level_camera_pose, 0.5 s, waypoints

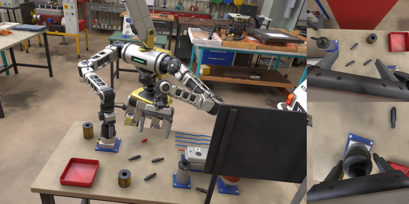R -183 719 961, 0 100 0, 45 0 -89, 88. L 49 611 817, -13 90 -42, -96 0 29, 110. Base. Camera 822, 4 49 87, 100 -7 0
R454680490500600500545500411088 L512653454487590458404500529110 B500500500

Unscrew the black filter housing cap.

R454680491500600500434500425088
